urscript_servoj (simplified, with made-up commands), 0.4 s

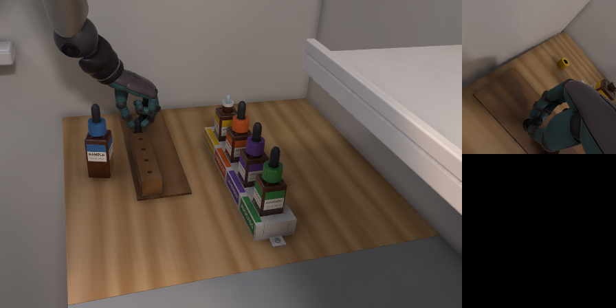R joints 21 53 20 111 -132 29 138, 554 -54 38, 0 0 -100, 92 -39 0, 9, tips 15 36 124, 24 59 125, 6 60 125, -10 40 62, -21 39 56. Torso joints 790. Base. Camera -84 -709 534, 71 46 -53, 57 -82 7
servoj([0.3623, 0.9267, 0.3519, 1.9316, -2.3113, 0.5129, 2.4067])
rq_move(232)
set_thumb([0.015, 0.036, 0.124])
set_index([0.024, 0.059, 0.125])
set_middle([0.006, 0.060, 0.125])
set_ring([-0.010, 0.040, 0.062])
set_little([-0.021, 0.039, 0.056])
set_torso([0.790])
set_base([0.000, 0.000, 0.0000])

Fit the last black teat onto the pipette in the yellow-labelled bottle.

servoj([0.3576, 0.8975, 0.3462, 1.9396, -2.2840, 0.4954, 2.3887])
rq_move(255)
set_thumb([0.015, 0.040, 0.123])
set_index([0.023, 0.057, 0.125])
set_middle([0.006, 0.058, 0.125])
set_little([-0.021, 0.040, 0.055])
set_base([0.000, 0.000, 0.0001])
